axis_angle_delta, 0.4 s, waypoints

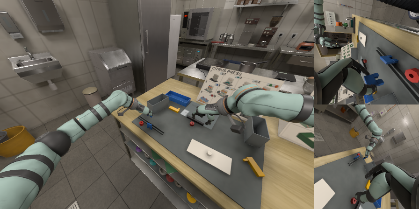R 482 -178 200, 21 -6 -98, 52 85 6, 29, tips 12 11 105, 13 68 106, 5 37 62. L 623 69 103, 58 -29 -76, 45 90 0, 17, tips 13 -18 104, 14 -59 105, 5 -37 56. Base. Camera 157 3 549, 78 3 -63, 3 -100 -1

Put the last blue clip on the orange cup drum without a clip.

right position: 0.0 0.1 0.0; rotation: -0.82 0.19 0.55 0.1; thumb: -0.1 0.0 0.0; index: 0.0 0.0 0.0; middle: 0.0 0.0 0.0
left position: -3.1 3.4 7.2; rotation: 0.03 0.01 1.00 7.3; gripper: 0.3; thumb: 0.2 -2.0 -0.5; index: 0.2 1.9 -0.6; middle: 0.0 0.0 -0.3
base: 0.0 0.0 0.0
